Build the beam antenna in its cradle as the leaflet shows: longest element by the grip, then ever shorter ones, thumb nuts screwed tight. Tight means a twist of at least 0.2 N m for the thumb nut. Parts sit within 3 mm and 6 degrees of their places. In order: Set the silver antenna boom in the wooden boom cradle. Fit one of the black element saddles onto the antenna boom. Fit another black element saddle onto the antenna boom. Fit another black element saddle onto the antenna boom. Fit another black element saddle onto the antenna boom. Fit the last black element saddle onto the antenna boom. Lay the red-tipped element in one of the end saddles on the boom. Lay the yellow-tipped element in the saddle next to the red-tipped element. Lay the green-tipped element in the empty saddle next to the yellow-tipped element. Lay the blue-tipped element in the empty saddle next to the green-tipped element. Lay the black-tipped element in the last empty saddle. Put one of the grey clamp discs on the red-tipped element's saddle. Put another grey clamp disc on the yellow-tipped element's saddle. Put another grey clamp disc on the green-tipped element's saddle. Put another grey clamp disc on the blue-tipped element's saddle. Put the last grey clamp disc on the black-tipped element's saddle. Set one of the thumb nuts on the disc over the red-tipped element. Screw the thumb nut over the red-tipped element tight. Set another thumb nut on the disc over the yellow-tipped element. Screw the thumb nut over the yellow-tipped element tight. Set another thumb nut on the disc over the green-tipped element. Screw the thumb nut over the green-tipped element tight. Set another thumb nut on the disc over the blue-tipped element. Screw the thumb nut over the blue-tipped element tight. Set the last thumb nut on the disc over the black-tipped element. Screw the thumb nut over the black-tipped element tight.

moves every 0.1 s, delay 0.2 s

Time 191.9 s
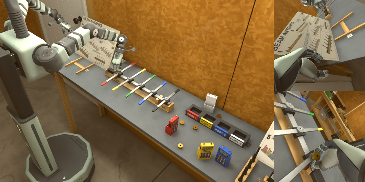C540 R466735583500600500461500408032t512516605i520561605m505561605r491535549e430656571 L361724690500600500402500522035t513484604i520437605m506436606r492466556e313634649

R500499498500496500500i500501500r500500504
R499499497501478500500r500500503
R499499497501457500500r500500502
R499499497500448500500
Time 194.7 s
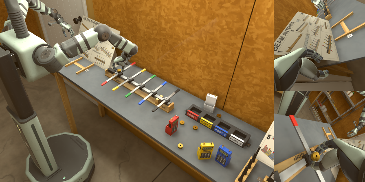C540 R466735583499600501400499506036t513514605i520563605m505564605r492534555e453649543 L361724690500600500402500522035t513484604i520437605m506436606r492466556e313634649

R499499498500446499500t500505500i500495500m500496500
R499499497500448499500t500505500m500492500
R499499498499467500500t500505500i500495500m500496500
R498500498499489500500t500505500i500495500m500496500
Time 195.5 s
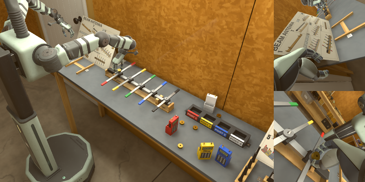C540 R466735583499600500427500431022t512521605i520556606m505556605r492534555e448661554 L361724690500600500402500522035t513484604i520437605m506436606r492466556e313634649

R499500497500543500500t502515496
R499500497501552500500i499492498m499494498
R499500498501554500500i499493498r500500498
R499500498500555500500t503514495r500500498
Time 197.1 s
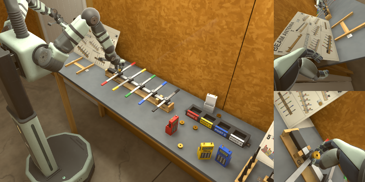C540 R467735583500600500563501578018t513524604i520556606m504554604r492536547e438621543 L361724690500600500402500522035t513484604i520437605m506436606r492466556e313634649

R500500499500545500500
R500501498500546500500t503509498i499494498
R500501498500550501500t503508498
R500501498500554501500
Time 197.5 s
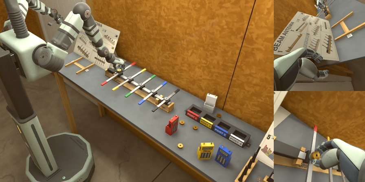C540 R467735582500600500598500520019t511523604i520555605m506554604r492536547e425622558 L361724691500600500402500522035t513484604i520437605m506436606r492466556e313634649

R500501498500555500500
R500501498500556500500t504511498
R500501498500556501500t504513497i499494499m500498500
R500500498500555501500
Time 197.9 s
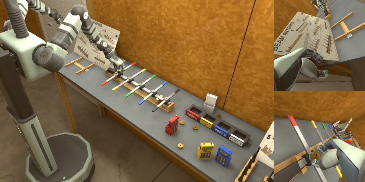C540 R467735582501600500581500442019t511522604i520555605m506553604r492536547e422631566 L361724691500600500402500522035t513484604i520437605m506436606r492466556e313634649

R500501498500555501500t504512497
R501501498500555501500t504510497
R501501498500556502500t504509498i499495499m500499500
R501501498501553501500t504507499i499497499
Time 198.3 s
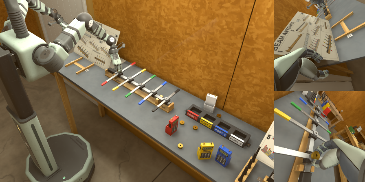C540 R466735583501600500500500400019t511522604i520554606m506553605r492536547e427645570 L361724691500600500402500522035t513484604i520437605m506436606r492466556e313634649

R501501498501537501500t501503500i500499500m499500500
R501501498501520501500t500500501i501500500m500500499
R501500497500508501500t500499500i500501500m500501500
hold
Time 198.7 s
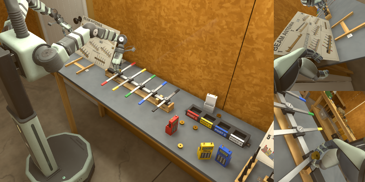C540 R466735583501600500454500411021t511521605i521555606m505554604r492536547e431656570 L361724690500600500402500522035t513484604i520437605m506436606r492466556e313634649

R500500498t501500499i500502500m500501500
Rt501498500i500503500m500503500
Rt501494500i500507500m500508500r500499502
R500500498501499500500t501493500i500507500m500508501r500499504
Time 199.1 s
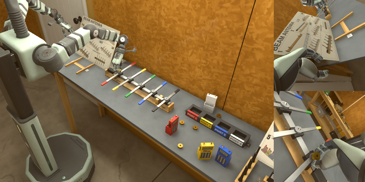C540 R466735583500600500454500411025t511520605i521558606m505557605r492536547e431657570 L361724691500600500402500522035t513484604i520437605m506436606r492466556e313634649

R499500498501498500500t501496500r500499504
R499499498501486500500m500502500r500499505
R499499497501464500500i499500500r500499504
R499499496500449499500r500499504e489466498
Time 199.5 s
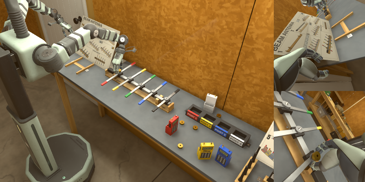C540 R467735583500600501463500407036t512514605i521564606m505563605r492535551e430655570 L361724690500600500402500522035t513484604i520437605m506436606r492466556e313634649

R499499496500444499500e487461496
R499499498500444499500e487465494
R500499498501444499500
R501500498501444499500
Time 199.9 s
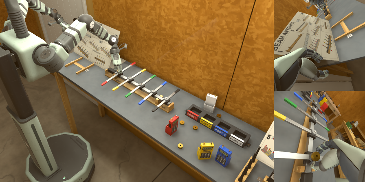C540 R466735582500600500543500410036t512514605i520563606m505563605r492534555e425638568 L360724690500600500402500522035t513484604i520437605m506436606r492466556e313634649

R502500499501444499500
R501499499500444499500
R501499499501444499500
R501499499501446499500
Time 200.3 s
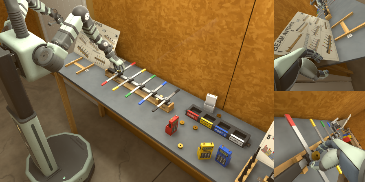C540 R467735582499600500597501474036t512514605i520563606m505563605r492534555e422626563 L361724690500600500402500522035t513484604i520437605m506436606r492466556e313634649

R502499499501451499500
R502499499501455499500
R502499499501456499500
R502499499501457499500
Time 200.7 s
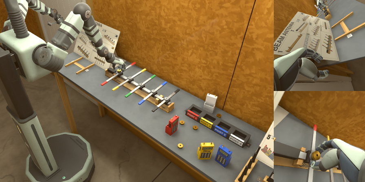C540 R466735583499600500587501549036t512514605i520563606m505563605r492534555e431621551 L361724690500600500402500522035t513484604i520437605m506436606r492466556e313634649

R502499499500455499500
R501499500500450499500
R500500500500446500500
R500501499500444500500
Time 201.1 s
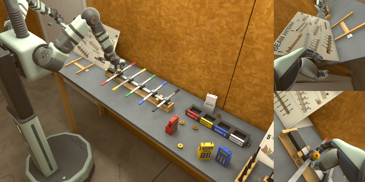C540 R466735583500600500535500594036t512514605i520563606m505563605r492534555e443623536 L361724690500600500402500522035t513484604i520437605m506436606r492466556e313634649

R500500499500444500500
R500500498500444500500
R499500498500443499500
R498500498500444499500
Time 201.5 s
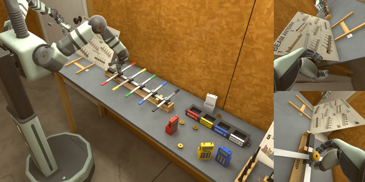C540 R466735583500600500451499587036t512514605i520563606m505563605r492534555e450633536 L361724690500600500402500522035t513484604i520437605m506436606r492466556e313634649

R498500499500444500500
R499500498500445500500
R499500497499444499500
R499500497499445499500
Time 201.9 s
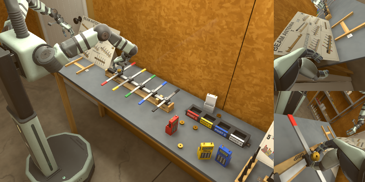C540 R466735583499600501400499508036t512514605i520563606m505563605r492534555e453649543 L361724690500600500402500522035t513484604i520437605m506436606r492466556e313634649

R499500498500445499500t500504500i500496500m500498500
R498500498500444499500t500507500i500493500m500494500
R498499498499453499500t500510500m500491500e482508526
R498499498499476499500t500505500i500494500m500495500
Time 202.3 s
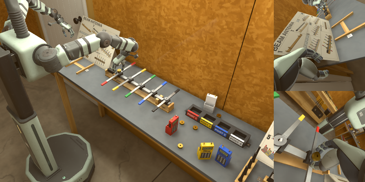C540 R466735583499600501422500437030t512517605i520560606m505561605r492534555e449661553 L361724690500600500402500522035t513484604i520437605m506436606r492466556e313634649

Rt500500499i500494500m500495500
R499500497500500500500t500505498i500497499m500499499
Rt501519494i499492497m500493497r500500498
Rt503530489i498488495m499489495
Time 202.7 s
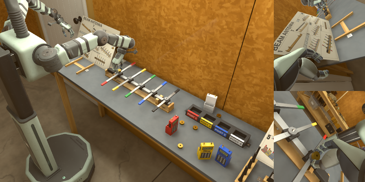C540 R466735583500600500437500422022t513520604i520555606m505555605r492534555e446661557 L361724690500600500402500522035t513484604i520437605m506436606r492466556e313634649

Rt504533486i498486494m499487494r500500497
R498499498501502500500t502524491i499489496m499490496
R498499498501520500500t502525490i499488496m500489495r500500498
R498498498500543500500t502527489i498487496m500488495r500500498
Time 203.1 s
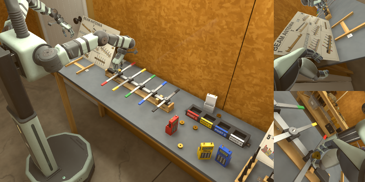C540 R466735583500600501433500426018t513524604i520554605m505554604r492534552e446661557 L361724691500600500402500522035t513484604i520437605m506436606r492466556e313634649

R498498498500554501500r500500498
R499499498500556501500t503525490i498489496m500489495r500500498
R499499499500557500500t503526490i498488496r500500498
R498498499500557500500t504524491i498489496r500501498
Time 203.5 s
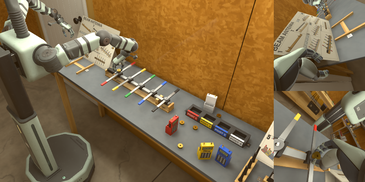C540 R466735583500600500401500487018t512524604i520554605m505555605r492534550e452654547 L361724690500600500402500522035t513484604i520437605m506436606r492466556e313634649

R499498499501556501500
R500498499501556501500t504522492i498490497m499490496r500501499
R500498499501557500500
R500498499501557500500
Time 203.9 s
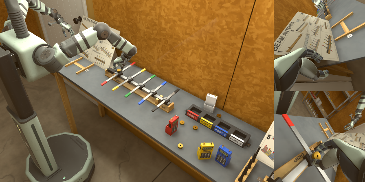C540 R466735583499600500426499568018t512524604i520554605m506555605r492535548e451639539 L361724690500600500402500522035t513484604i520437605m506436606r492466556e313634649

R500498498500556500500t504521493r500501499e491475486
R501499498500557500500t504520493
R501499498500555500500
R501499498500551500500
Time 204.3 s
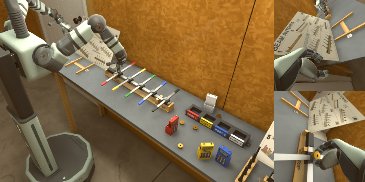C540 R466735583499600500516500599018t512524604i520555605m506555605r492536547e447626533 L361724690500600500402500522035t513484604i520437605m506436606r492466556e313634649

R500499499501548500500
R500499499501545500500t503522493m499489496
R499499498500543501500t503518495i498490497m499491497
R499499498500544501500t503518494
